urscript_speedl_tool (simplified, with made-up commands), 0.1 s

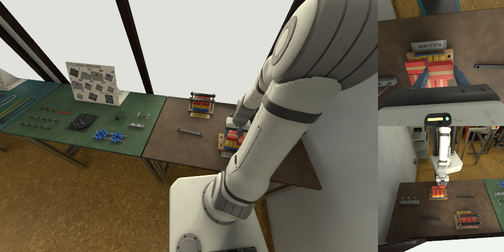R 241 592 387, 0 100 0, -98 0 18, 59. Base. Camera 741, 0 79 61, 100 0 0

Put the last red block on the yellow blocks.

speedl(in_tool([0.001, 0.001, 0.055, 0.00, 0.00, 0.00]), a=5)
rq_move(141)
set_base([0.000, 0.000, 0.00])
